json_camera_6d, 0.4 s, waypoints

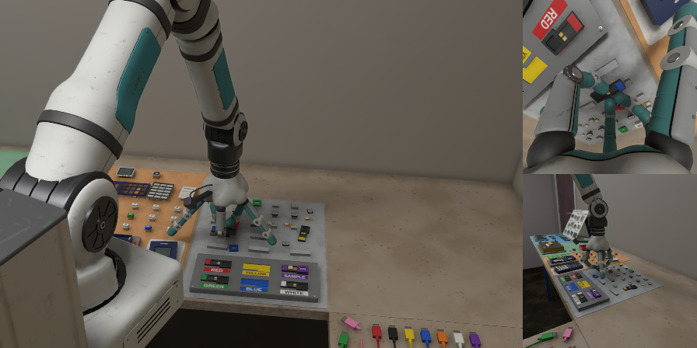R -82 122 1296, -5 85 52, 9 -52 85, 16, tips 0 -16 132, 107 -35 134, 9 13 132, -9 13 132, -108 -35 134. Base. Camera 822, 4 -85 -53
{"arm": {"position": [-0.082, 0.122, 1.296], "rotation": [-0.995, -0.085, 0.051, 0.088, -0.519, 0.850], "gripper": 0.016, "thumb": [0.000, -0.016, 0.132], "index": [0.107, -0.035, 0.134], "middle": [0.009, 0.013, 0.132], "ring": [-0.009, 0.013, 0.132], "little": [-0.108, -0.035, 0.134]}, "base": [0.000, 0.000, 0.000]}

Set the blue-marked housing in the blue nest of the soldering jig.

{"arm": {"position": [-0.038, 0.173, 1.221], "rotation": [-0.995, -0.085, 0.051, 0.088, -0.518, 0.851], "gripper": 0.014, "thumb": [0.000, -0.015, 0.131], "index": [0.108, -0.035, 0.134], "middle": [0.008, 0.012, 0.132], "ring": [-0.009, 0.012, 0.132], "little": [-0.107, -0.035, 0.134]}, "base": [0.000, 0.000, 0.000]}
